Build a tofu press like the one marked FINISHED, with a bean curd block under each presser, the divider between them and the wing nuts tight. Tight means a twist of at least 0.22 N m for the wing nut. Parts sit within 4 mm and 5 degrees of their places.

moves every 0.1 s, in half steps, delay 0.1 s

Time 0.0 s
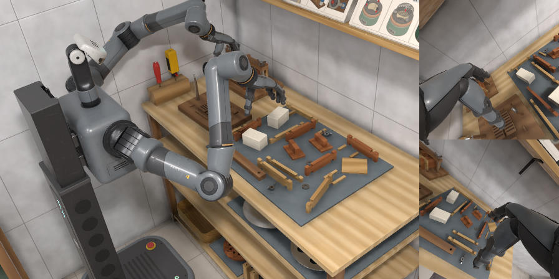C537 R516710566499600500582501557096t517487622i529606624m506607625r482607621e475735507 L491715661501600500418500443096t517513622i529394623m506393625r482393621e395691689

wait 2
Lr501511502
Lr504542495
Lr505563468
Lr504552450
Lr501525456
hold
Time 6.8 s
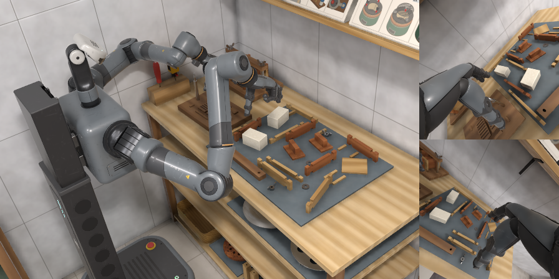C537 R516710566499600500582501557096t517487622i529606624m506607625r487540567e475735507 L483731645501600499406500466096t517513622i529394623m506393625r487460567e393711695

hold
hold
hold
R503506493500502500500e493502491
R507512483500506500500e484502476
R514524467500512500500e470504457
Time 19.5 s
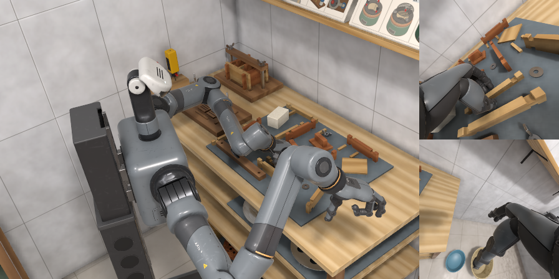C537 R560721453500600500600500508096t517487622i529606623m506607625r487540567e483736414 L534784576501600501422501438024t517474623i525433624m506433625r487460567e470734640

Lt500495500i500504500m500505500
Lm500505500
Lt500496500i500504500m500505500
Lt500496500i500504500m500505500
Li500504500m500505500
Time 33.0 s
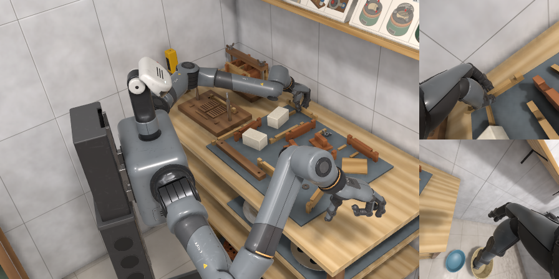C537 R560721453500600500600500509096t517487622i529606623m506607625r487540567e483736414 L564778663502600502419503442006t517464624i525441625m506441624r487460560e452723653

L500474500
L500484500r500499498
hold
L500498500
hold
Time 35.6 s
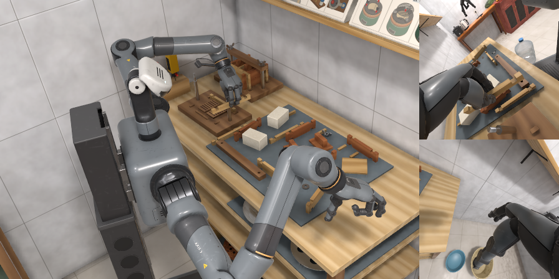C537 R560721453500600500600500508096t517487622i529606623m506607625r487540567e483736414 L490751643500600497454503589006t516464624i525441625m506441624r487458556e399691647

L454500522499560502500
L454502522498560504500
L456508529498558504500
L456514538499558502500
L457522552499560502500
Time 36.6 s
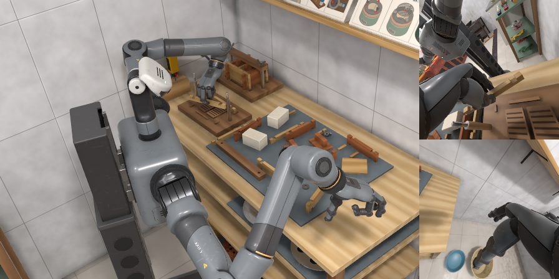C537 R560721453500600500600500508096t517487622i529606623m506607625r487540567e483736414 L466760665496600498558504581006t517464624i525441625m506441624r487458556e407695652

L476546542502536501500
L482546527502524501500
L490536513502514501500
L498522504
L500510500
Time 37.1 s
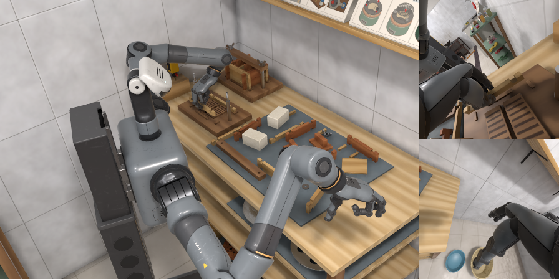C537 R560721453500600500600500508096t517487622i529606623m506607625r487540567e483736414 L460771675495600499580505560006t517464624i525441625m506441624r487458556e410698653

L500504500t504480493i499513495r500499500
hold
hold
L500502500
L499504502
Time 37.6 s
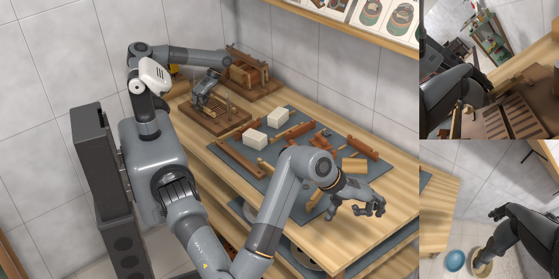C537 R560721453500600500600500508096t517487622i529606623m506607625r487540567e483736414 L460773675495600499580504560006t517464624i525442625m506441624r486457556e410698654

L501506503498500499500
L503510503
L503516503
L503518503
L502518501
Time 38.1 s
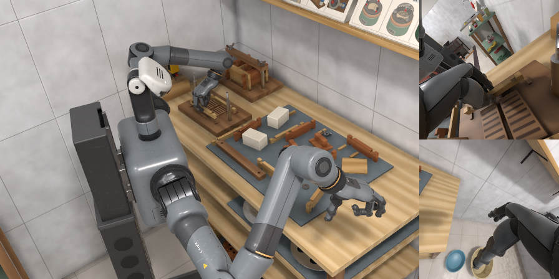C537 R560721453500600500600500508096t517487622i529606623m506607625r487540567e483736414 L461775676495600499580505560006t517464624i525442625m506441624r486457556e411699654

L500518500
L500514500498500499500
L500508500
L500504500
hold
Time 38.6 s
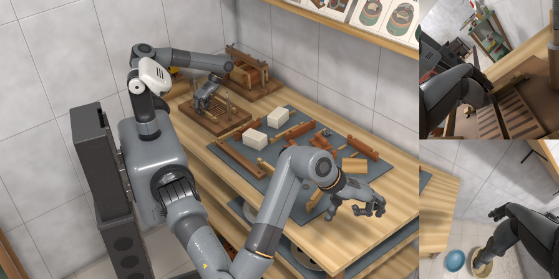C537 R560721453500600500600500508096t517487622i529606623m506607625r487540567e483735414 L461779676496600498580505560006t517464624i525442625m506441624r486457556e412700655

hold
L500498500
L500492500
L500482500
L500476500
L500478500
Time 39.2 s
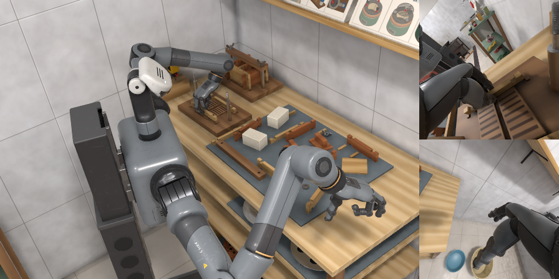C537 R560721453500600500600500508096t517487622i529606623m506607625r487540567e483736414 L461777676496600498580505560006t517464624i525442625m506441624r486457556e412700654

L500484500
L500492500
hold
L500498500
hold
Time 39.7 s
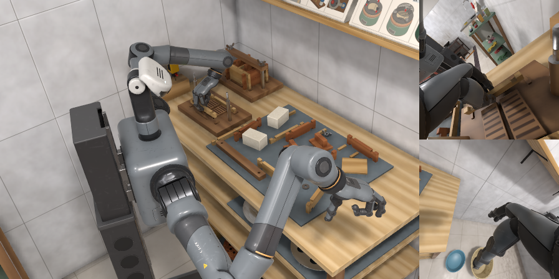C537 R560721453500600500600500508096t517487622i529606623m506607625r487540567e483735414 L461774676496600498580505560006t517464624i525442625m506441624r486457556e411699654

hold
hold
L500502500
hold
L501506498501500498500
L501508498501502498500
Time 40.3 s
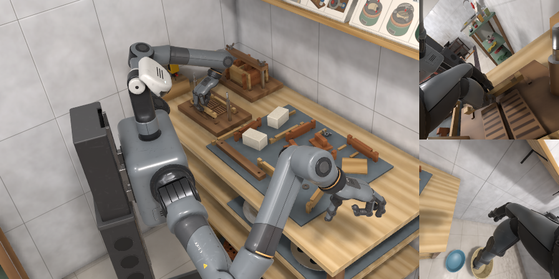C537 R560721453500600500600500508096t517487622i529606623m506607625r487540567e483735414 L461774676496600498580505560006t517464624i525442625m506441624r486457556e411699654

L498512499501502498500
L498516499
L498516499
L500514500
L500510500
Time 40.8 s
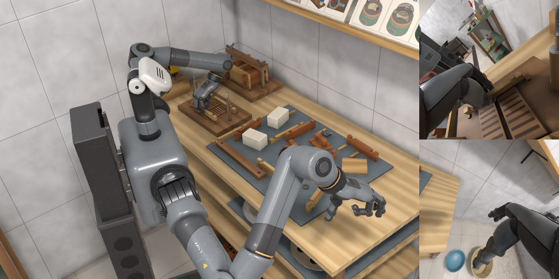C537 R560721453500600500600500508096t517487622i529606623m506607625r487540567e483736414 L461778676497600498580503559006t517464624i525442625m506441624r486457556e411699654

L500506500
hold
hold
L500502500
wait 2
Lt501490497i499507498m500504498
Lt500499500i500501500m500501500
Lt500501500i500499500m500499500
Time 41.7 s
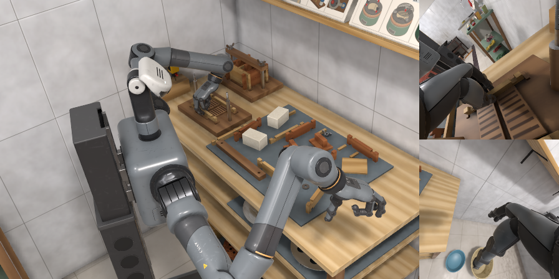C537 R560721453500600500600500508096t517487622i529606623m506607625r487540567e483736414 L461779676497600498580503559007t517464624i525441625m506441624r486457556e412700654

Lt500502500i500499500m500499500
Lt500502500i500498500m500498500
Lt500503500i500498500m500498500
Lt500508500i501495499m500494500r500501504
Lr500501505
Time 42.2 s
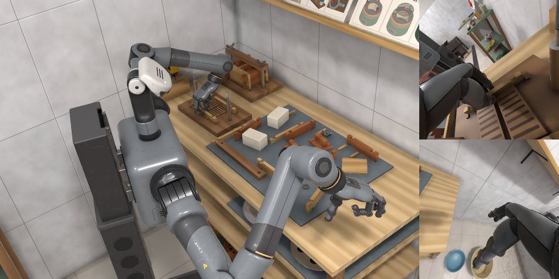C537 R560721453500600500600500508096t517487622i529606623m506607625r487540567e483736414 L461779676497600498580503559011t517466624i525438626m506438625r486457556e412700654

Lt500508500i500498499m500498500r500501505
Lt500506500m500501500r500501505
L500498500r500501505
L500494500r500501504
L501482498t500500501m500501500
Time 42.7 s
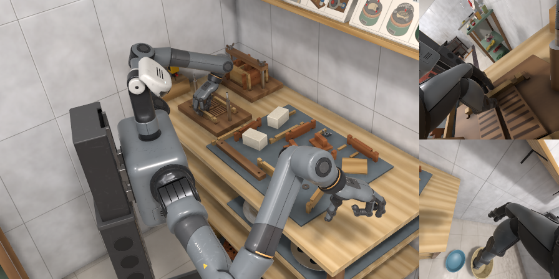C537 R560721453500600500600500508096t517487622i529606623m506607625r487540567e483736414 L461779676497600498580503559022t517474623i525435625m506435625r487459564e412700654

L500466494500496500500t500497500
L505450478500490500500
L511442457500480500500t500497500
L517440438503468499500t500501500i500497500m500497500
L523444417502458501500
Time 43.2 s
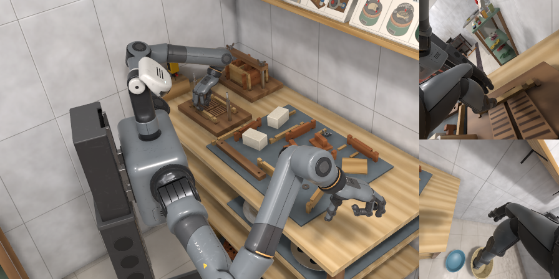C537 R560721453500600500600500508096t517487622i529606623m506607625r487540567e483735414 L462768671497600499575503566020t517472624i525435625m506436625r487460566e408696653

L527450407500450500500i500498500
L532458411498446499500t500501500
L537470424498446499500
L541482441500446500500
L545490453501444498500
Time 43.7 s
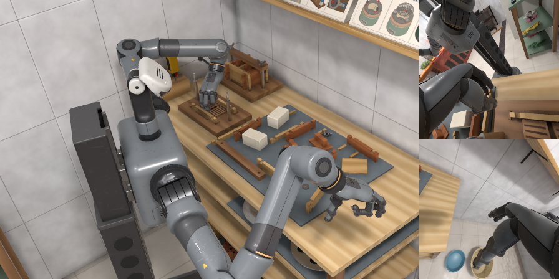C537 R560721453500600500600500508096t517487622i529606623m506607625r487540567e483735414 L471756648498600499539501592024t517474624i525432625m506433625r487460566e402692649

L548496461499444497500
L551502469499446497500
L557506476501446498500
L568510487501444498500
L578516499501444498500
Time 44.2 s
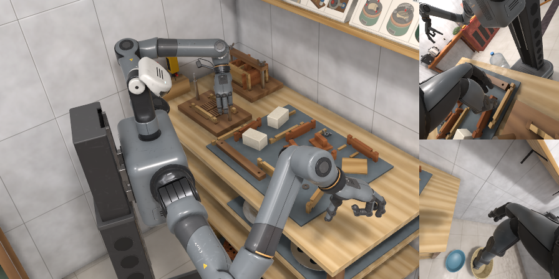C537 R560721453500600500600500508096t517487622i529606623m506607625r487540567e483735414 L484755639499600500488500599024t517474624i525432625m506433625r487460566e402691649

L586524511501446498500
L589532521501450498500
L580536522502456496500
L562536517503466497500
L539532511503476499500
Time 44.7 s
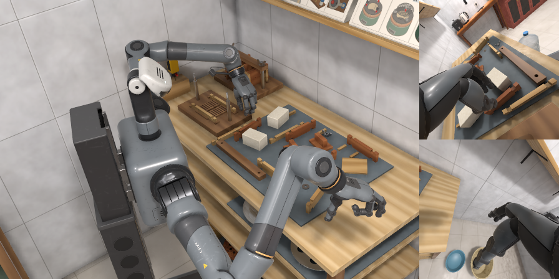C537 R560721453500600500600500508096t517487622i529606623m506607625r487540567e483736414 L506762642499600500444500583024t517474624i525432625m506433625r487460566e410696653

L519524506501488498500
L507516503
hold
hold
L500500500
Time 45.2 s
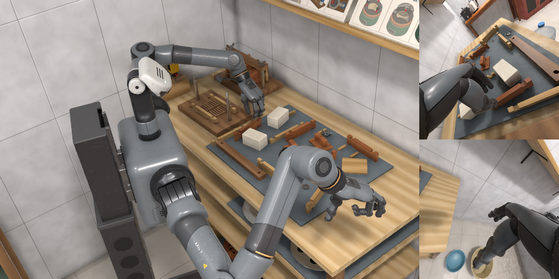C537 R560721453500600500600500508096t517487622i529606623m506607625r487540567e483736414 L512767644500600500435500576024t517474624i525432625m506433625r487460566e414699654

hold
hold
L500508500
L500518500501498498500
L498530499
L497540501
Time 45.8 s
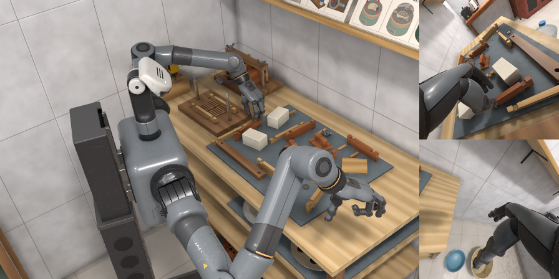C537 R560721453500600500600500508096t517487622i529606623m506607625r487540567e483736414 L512770644501600501435500576024t517474624i525432625m506433625r487460566e414699655

L499542502
L500538500499500497500
L501526498
L498516499500500500500
hold
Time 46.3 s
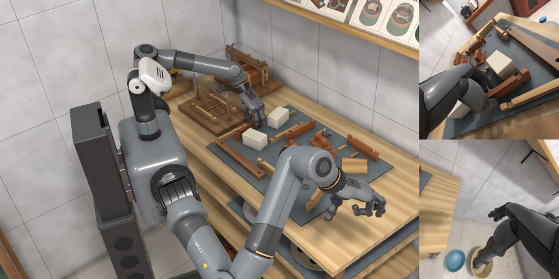C537 R560721453500600500600500508096t517487622i529606623m506607625r487540567e483736414 L512779644502600500435501576024t517474624i525432625m506433625r487460566e415702655

L500502500
Lt500497500i500502500m500503500
Lt500495500i500504500m500506500
Lt500495500i500504500
Lt500495500i500505500m500506500
Lt500496500i500505500m500506500
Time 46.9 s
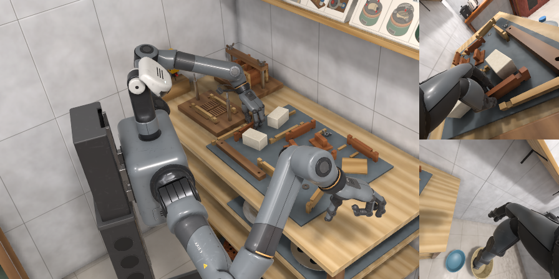C537 R560721453500600500600500508096t517487622i529606623m506607625r487540567e483736414 L512780644501600501435500576016t517470624i525436625m506437625r487460566e415702655

Lt500496500i500505500m500506500
Lt500501500i500505500m500501499
Li500505500m500500499
Lt500495499i500501500m500503499
Lt501486496i500503498m500507498r500500498
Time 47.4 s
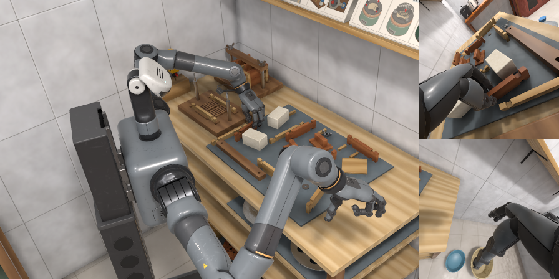C537 R560721453500600500600500508096t517487622i529606623m506607625r487540567e483736414 L512780644501600501435501576010t517469624i524442625m506442625r487460566e415702655

Lt502479493i500506497m500510496r500500497
Lt502479492i499509496m500511495
L500498500t502480493r500500497
L500494500t502481493r500500497
L500488500
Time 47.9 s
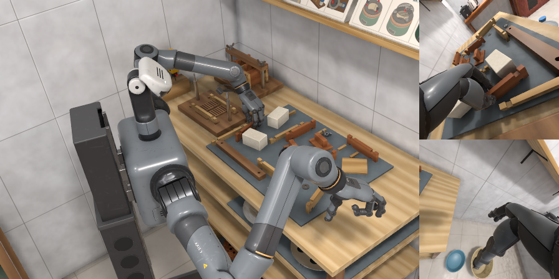C537 R560721453500600500600500508096t517487622i529606623m506607625r487540567e483736414 L512780644501600501435500576006t517465623i525442624m506443625r487460563e415702655

L500474500r500500497
L500458500
L500450500
L500450500r500499498
L500460500
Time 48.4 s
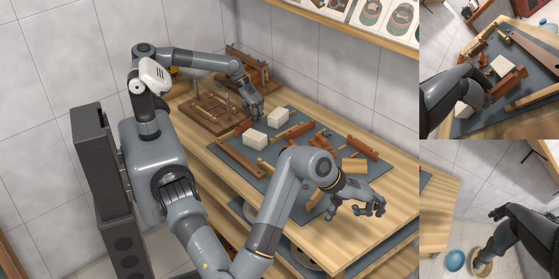C537 R560721453500600500600500508096t517487622i529606623m506607625r487540567e483735414 L512771644501600501435500576006t517465623i525442624m506443625r487460559e414699655

L498476499
L500488500r500499499
hold
hold
hold
